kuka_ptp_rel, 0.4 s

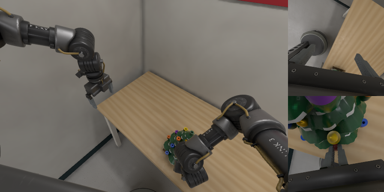R joints 72 3 -138 120 -68 -56 -145, 334 -149 86, 35 -1 -94, -5 -100 0, 11. L joints 114 38 -127 110 -64 11 49, 501 300 338, 0 0 -100, 94 -34 0, 110. Torso joints 940. Base. Camera 128 16 815, 66 13 -74, 19 -98 0

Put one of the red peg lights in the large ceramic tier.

R: PTP_REL {A1 -0.08, A2 -0.40, A3 -0.07, A4 -0.02, A5 -0.50, A6 0.01, A7 0.76}
R: GRIP(21.8)
L: PTP_REL {A1 0.02, A2 0.06, A3 -0.01, A4 0.06, A5 0.00, A6 -0.03, A7 -0.01}
